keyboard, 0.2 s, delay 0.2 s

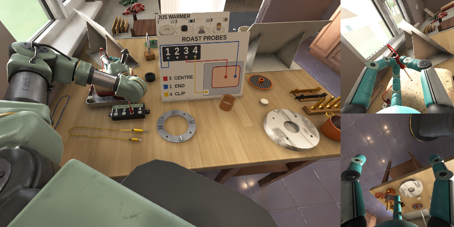R 521 294 21, 0 100 0, -64 0 77, 142, tips 0 -82 147, 71 41 147, -71 41 147. L -279 365 600, -61 -4 79, 79 0 62, 8, tips 0 15 147, 7 -7 145, -8 -7 144. Base. Head 25 51. Camera 1416, 0 78 63, 100 0 0

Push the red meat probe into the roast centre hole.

L> a1 f4 x8
